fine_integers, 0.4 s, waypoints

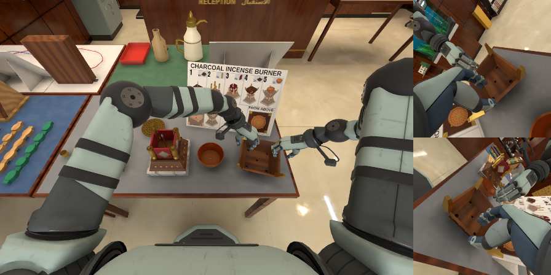R 430 -297 92, -1 0 -100, 25 97 0, 33, tips 13 16 105, 20 62 105, 5 62 105, -8 34 56. L 465 -151 112, 0 0 -100, 24 97 0, 33, tips 12 -16 105, 20 -62 106, 5 -62 105, -8 -34 55. Base. Head 0 55. Camera 128 -3 656, 57 0 -83, 0 -100 0
43020,-29703,9222,-3949,-31101,-50,3336,1260,1643,10472,1994,6234,10531,530,6245,10516,-839,3382,5584,46500,-15134,11227,-3812,-31175,-43,3345,1244,-1625,10462,1979,-6215,10559,527,-6247,10516,-814,-3412,5522,0,0,0,21,9657

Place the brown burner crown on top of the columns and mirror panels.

43039,-29636,9171,-3901,-31148,-58,3349,1276,1631,10476,2005,6270,10542,526,6232,10532,-860,3382,5529,46598,-15764,9755,-3917,-31164,72,3328,1267,-1638,10453,1977,-6195,10556,525,-6226,10513,-816,-3411,5531,-2,-4,0,-2,9654
